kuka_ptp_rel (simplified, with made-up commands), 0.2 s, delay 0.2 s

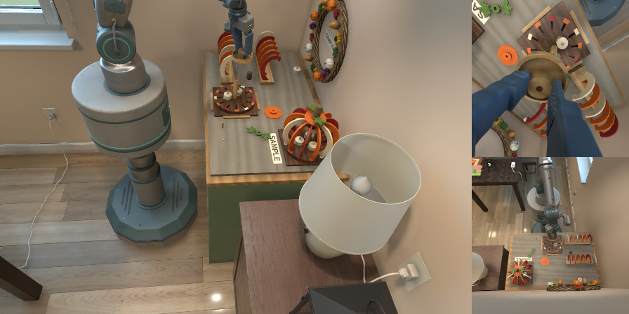R joints -10 10 124 6 39 -33, 465 89 1099, 12 8 -99, -62 79 -1, 30. Torso joints 256. Base. Camera 321 -988 1755, 10 63 -77, 99 -8 6

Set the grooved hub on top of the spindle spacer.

PTP_REL {A1 -0.02, A2 1.69, A3 1.66, A4 0.49, A5 -3.37, A6 -0.59}
GRIP(0.0)
